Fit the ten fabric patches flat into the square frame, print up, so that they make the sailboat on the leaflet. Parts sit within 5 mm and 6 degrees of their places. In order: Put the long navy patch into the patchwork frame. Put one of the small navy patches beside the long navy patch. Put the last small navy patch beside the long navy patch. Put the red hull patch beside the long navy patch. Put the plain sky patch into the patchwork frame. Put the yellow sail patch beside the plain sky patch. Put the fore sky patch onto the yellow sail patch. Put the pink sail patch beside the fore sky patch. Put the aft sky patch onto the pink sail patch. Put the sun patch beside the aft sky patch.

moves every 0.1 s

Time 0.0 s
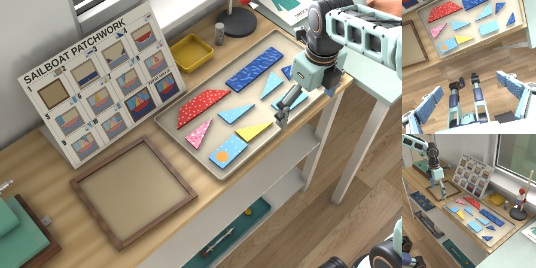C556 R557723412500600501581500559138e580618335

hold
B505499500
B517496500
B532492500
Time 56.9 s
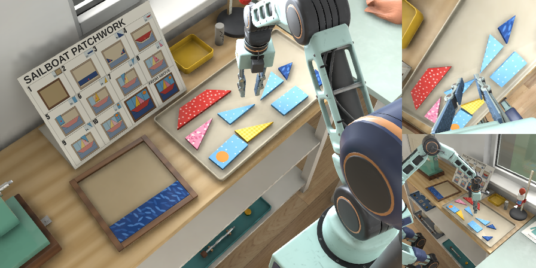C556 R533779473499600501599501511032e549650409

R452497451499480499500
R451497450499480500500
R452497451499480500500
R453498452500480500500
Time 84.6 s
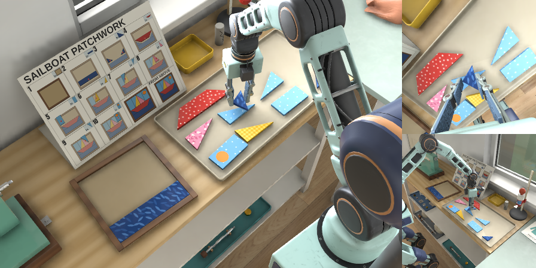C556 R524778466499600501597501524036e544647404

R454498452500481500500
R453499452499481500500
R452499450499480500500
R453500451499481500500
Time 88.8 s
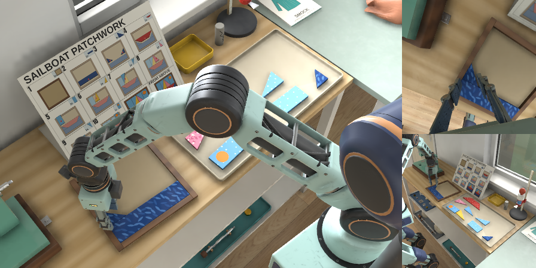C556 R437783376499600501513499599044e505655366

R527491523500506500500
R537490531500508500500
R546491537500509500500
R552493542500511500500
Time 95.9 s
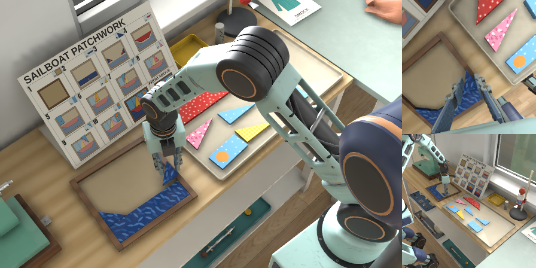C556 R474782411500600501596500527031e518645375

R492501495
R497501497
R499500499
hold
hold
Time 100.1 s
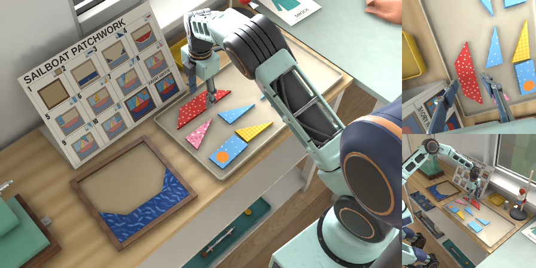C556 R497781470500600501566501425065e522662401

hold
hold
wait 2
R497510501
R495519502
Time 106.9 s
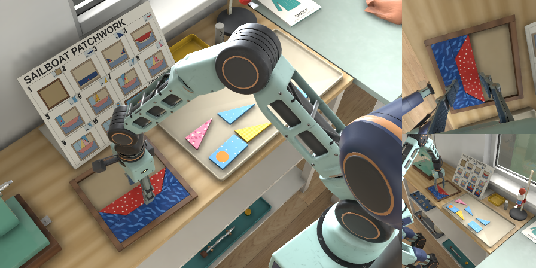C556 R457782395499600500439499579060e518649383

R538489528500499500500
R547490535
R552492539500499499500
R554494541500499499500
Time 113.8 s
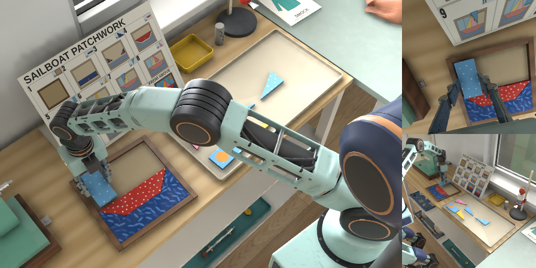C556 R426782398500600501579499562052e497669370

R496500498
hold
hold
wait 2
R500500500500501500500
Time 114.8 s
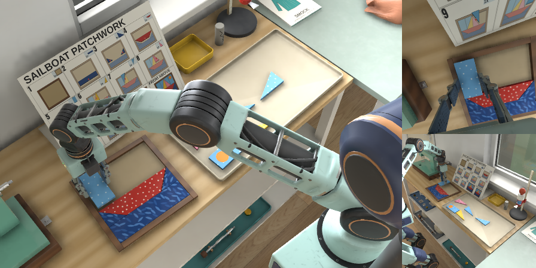C556 R425783398498600503579500561052e497669369

R499506499
R500506500501500501500
R500504498
R500501495
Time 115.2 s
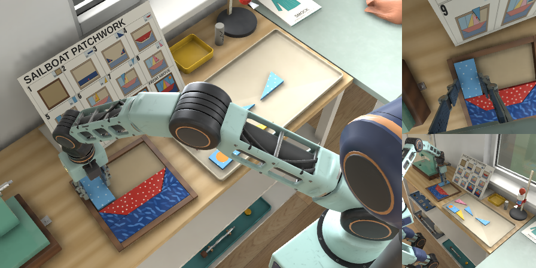C556 R425785398497600505579500561052e497669368

R499501496499500499500
R499503499497500498500
R499505500497500498500
R499504500498501499508
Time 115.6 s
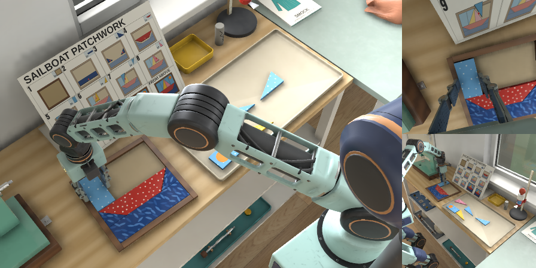C556 R425786397499600501579500561052e496672369

R499503500
hold
R500500500500500500500
R500499500
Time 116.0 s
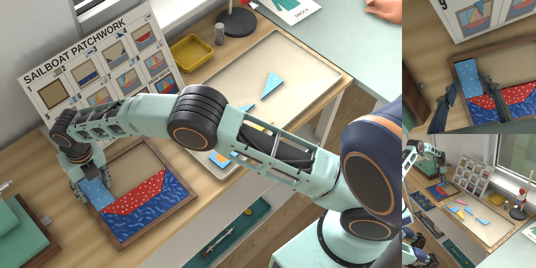C556 R425787397499600501580500561060e496673369

R500494500
R502488501500501500486
R510487505500504500500
R520489509500509500500
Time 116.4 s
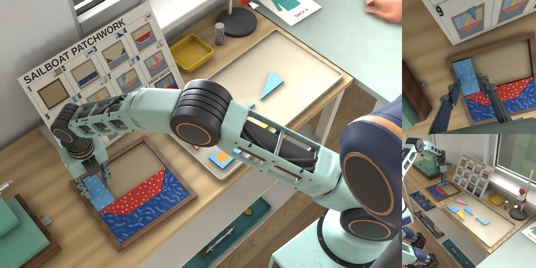C556 R426783398499600501581500559048e497669369

R533488515500515500500
R544487520500521500500
R555489525500525500500
R561492527500528499500
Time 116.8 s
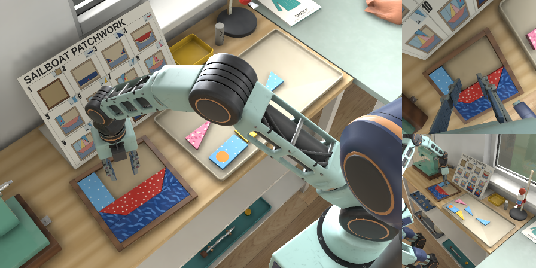C556 R448778407499600501596501528046e506655371

R565494529500530499500
R565495529500530499500
R564496529499529499500e522481506
R563498528499529499500
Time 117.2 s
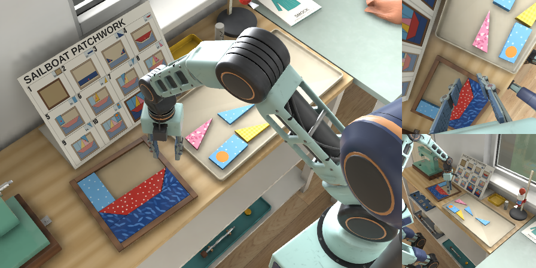C556 R473776418499600501599501488046e517644374

R563500528500529499500
R564502529500530499500
R563503529500529499500
R564505529500529499500
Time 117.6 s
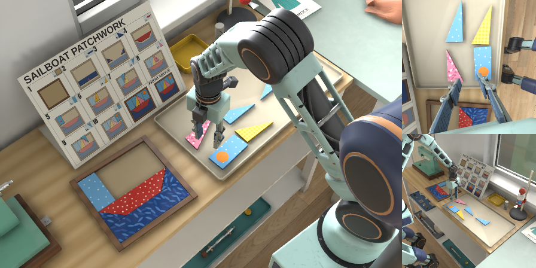C556 R505777432499600501581501441046e526639379

R563506528500529499500
R562507528500528499500
R554507524500524499500
R542505519500517500500
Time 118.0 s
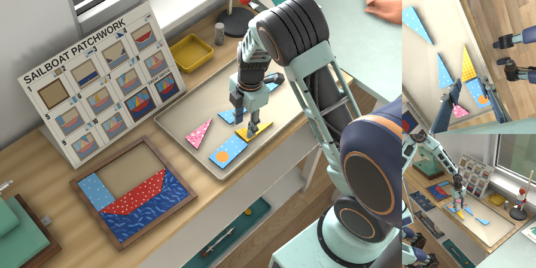C556 R528779442500600500555500417046e534640389

R529504513501510500500
R519503509501505499500
R510502504500502499500
hold
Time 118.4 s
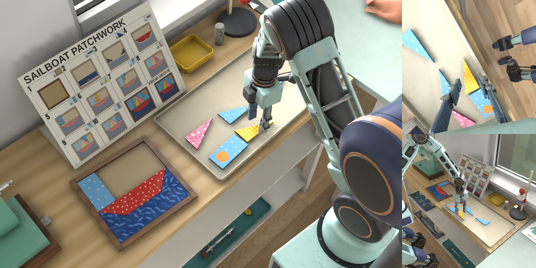C556 R537781446500600501546501411046e537641393

R501500500
hold
hold
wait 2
R499509500
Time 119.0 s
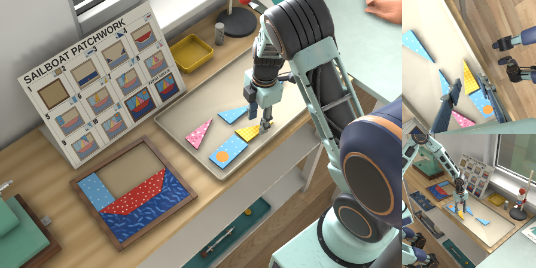C556 R537781446500600501546501411046e537641393

R497518500
R498516500
R500509500500500500484
R500503500
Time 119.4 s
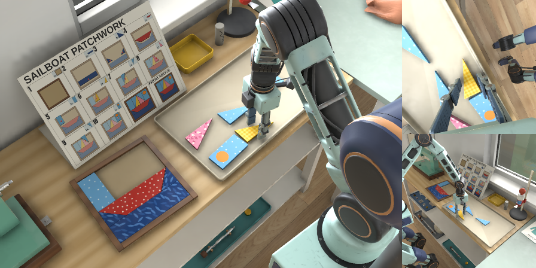C556 R537787446500600500547500411046e536644396

hold
hold
R500499500
R500494501
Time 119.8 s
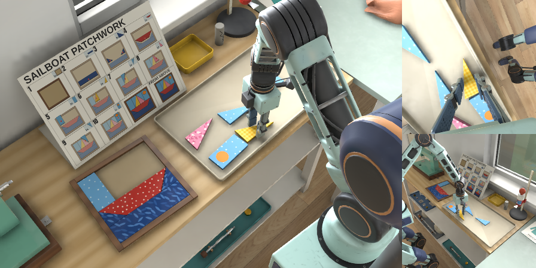C556 R537787446500600500547500411032e536644396

R499488500500499500500
R491488496500495500500
R480491491500491500500
R467492486500485500500
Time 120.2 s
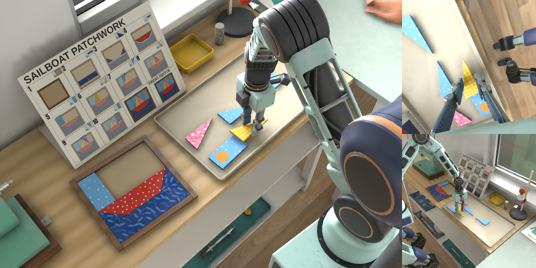C556 R531782444500600501555500416032e535642392

R457491483500480500500
R447491479500475500500
R440492475500472500500
R438494474500471500500
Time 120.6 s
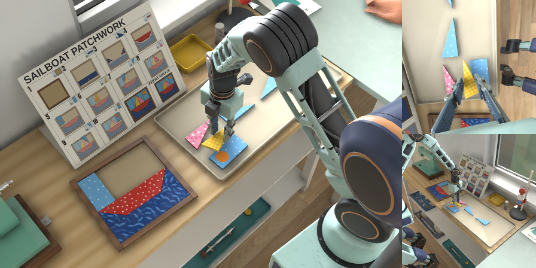C556 R507778434500600501582500443032e529640383

R437496474500470500500
R437499474499470500500
R438500475499471500500
R438502475500471501500
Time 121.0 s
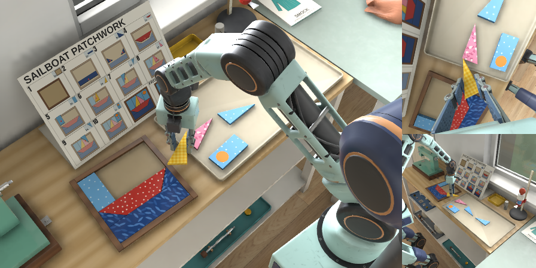C556 R483777425501600500598499479032e520644377

R436505473500470501500
R437507473500471501500
R439508475500472501500
R447507478500476501500
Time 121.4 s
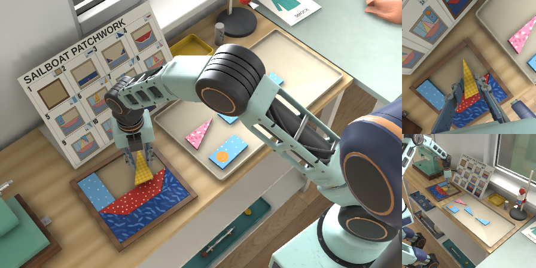C556 R452780412500600501596499527032e509653374

R458507483500483501500
R470505488500490501500
R481503493500495501500
R491501496500498501500
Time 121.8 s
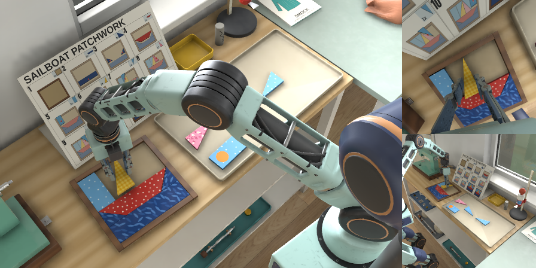C556 R441782408500600501591499541032e503661373

R496501498
hold
R499500501
R500499501
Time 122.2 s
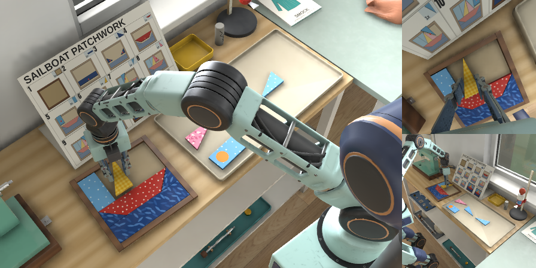C556 R440782407500600501591500541032e503661373

hold
hold
R500503500502500502500
R500505501504499503500
R500506500
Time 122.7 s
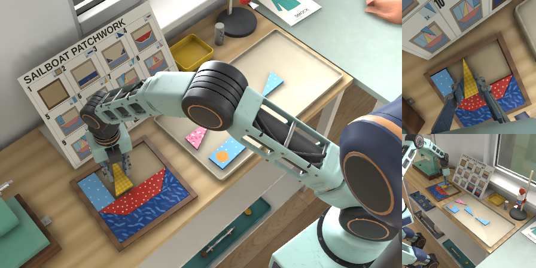C556 R440783408497600504591501541032e503660372

R500506500501500501500
R501504498
R501501497
R501501498499500499500
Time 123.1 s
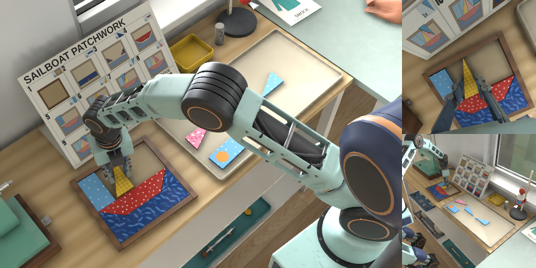C556 R440785407497600505591501541032e503660371

R500503500497500498500
R499504501497500498500
R500503501498500498509
R500501500
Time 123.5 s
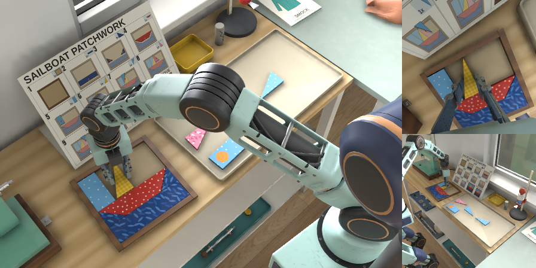C556 R440786407499600501591500541032e502663373

hold
R500501500
R500499501
R500494501
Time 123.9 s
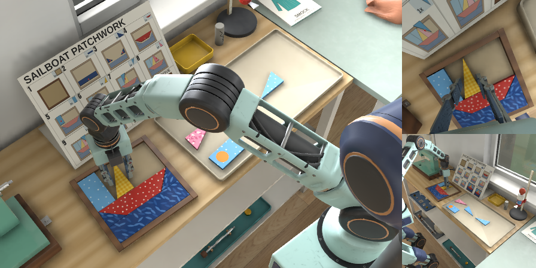C556 R440786407500600501591500541041e502663373

R501488501500499500505
R508487505500495500500
R517488511500490500500
R529489519499484500500
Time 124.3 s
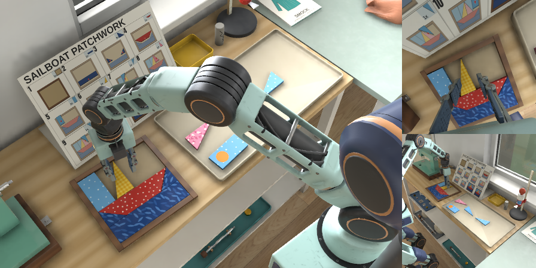C556 R444781409500600501588500548046e505659374

R538488526499477500500
R546489531500472500500
R552491535500469500500
R555493537499468499500
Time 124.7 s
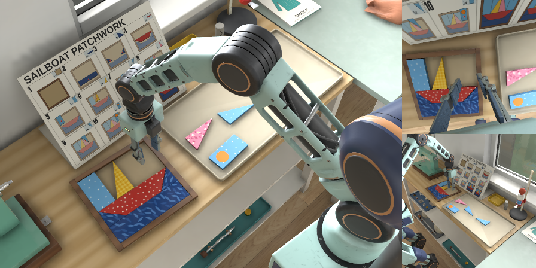C556 R460777420499600501567500574046e518649384

R556495537499467499500
R555498537500466499500
R554500536500467499500
R555502537500467499500
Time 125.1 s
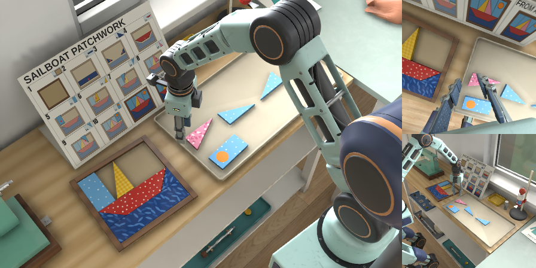C556 R487776438500600501517499598046e534645395

R554504537500467500500
R555506537500467500500
R553508535500469500500
R545508530500474499500
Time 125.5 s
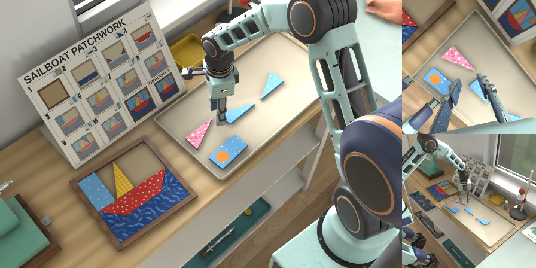C556 R509778452500600501475499597046e551646406

R537506525500480499500
R524504517500488500500
R516503511500494500500
R508502506
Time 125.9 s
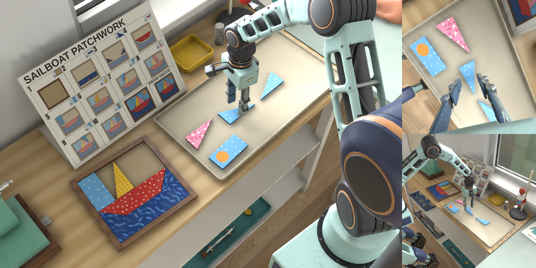C556 R523780462500600500450500587046e560648411

R503501502
R501500501
hold
hold
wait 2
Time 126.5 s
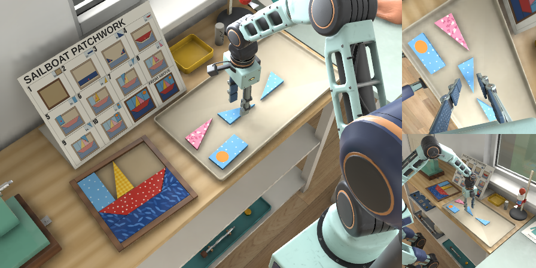C556 R524780462500600501450500587046e560649411

R501510500
R501518501
R500517501
R500510500501500500484
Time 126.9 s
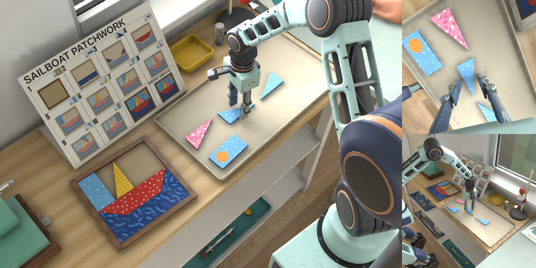C556 R524786463500600500450500587046e559652414

hold
hold
R500500501
R500499501
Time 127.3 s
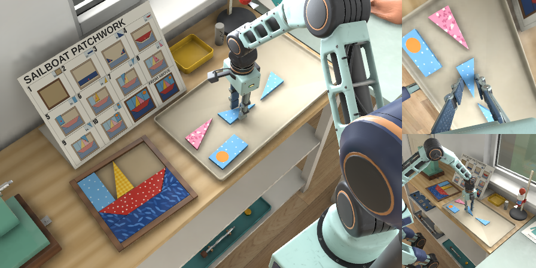C556 R525787462500600501450499587033e558652414

R500493500
R499487499500501500497
R492488495500504500500
R484492490499509500500
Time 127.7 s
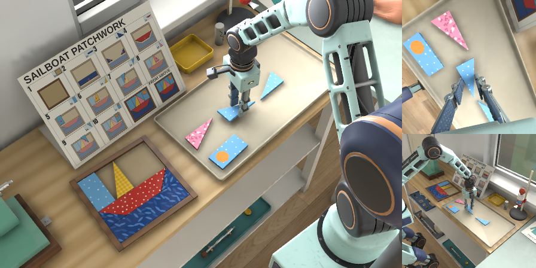C556 R523783462500600501452499588032e558650412

R473492483499515500500
R464491477500519500500
R455491471500524500500
R450492468500527500500
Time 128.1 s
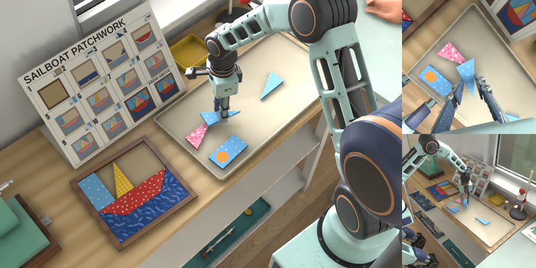C556 R508779452500600501479499598032e548647406

R448494467500528500500
R448495467500528500500
R448497466500528500500
R448498467500528500500
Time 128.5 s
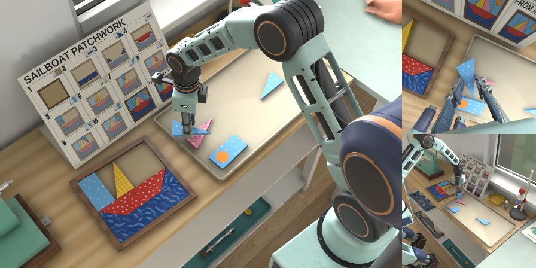C556 R485777438500600501521499598032e532646396

R447500466500529500500
R449502467500528500500
R448504467500528501500
R448505467500528501500
